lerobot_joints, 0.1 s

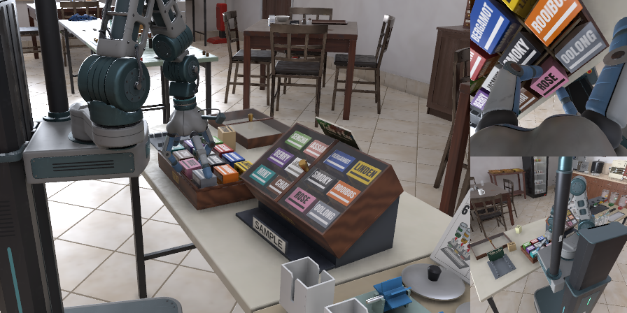R joints 72 -122 15 144 2 17 -145, 285 30 82, 7 2 -100, -96 -26 -7, 46, tips 0 -29 157, 124 0 137, 0 36 158, -126 0 136. Torso joints 583. Base. Camera 173 -1215 594, 17 91 -37, 98 -18 1
{"j1.pos": 71.6, "j2.pos": -122.0, "j3.pos": 15.2, "j4.pos": 144.0, "j5.pos": 2.5, "j6.pos": 17.2, "j7.pos": -145.4, "grip.pos": 28, "thumb_x.pos": 0.0, "thumb_y.pos": -28.5, "thumb_z.pos": 156.9, "index_x.pos": 124.3, "index_y.pos": 0.0, "index_z.pos": 137.2, "middle_x.pos": 0.0, "middle_y.pos": 36.1, "middle_z.pos": 158.2, "ring_x.pos": -126.1, "ring_y.pos": 0.0, "ring_z.pos": 135.6, "t1.pos": 582.5, "forward.pos": 0.0, "left.pos": 0.0, "turn_left.pos": 0.0}

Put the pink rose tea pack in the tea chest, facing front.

{"j1.pos": 72.3, "j2.pos": -123.4, "j3.pos": 13.2, "j4.pos": 145.1, "j5.pos": 3.2, "j6.pos": 16.8, "j7.pos": -144.9, "grip.pos": 28, "thumb_x.pos": 0.0, "thumb_y.pos": -28.5, "thumb_z.pos": 157.9, "index_x.pos": 126.7, "index_y.pos": 0.0, "index_z.pos": 134.8, "middle_x.pos": 0.0, "middle_y.pos": 35.7, "middle_z.pos": 158.4, "ring_x.pos": -126.1, "ring_y.pos": 0.0, "ring_z.pos": 135.6, "t1.pos": 582.6, "forward.pos": 0.0, "left.pos": 0.0, "turn_left.pos": 0.0}
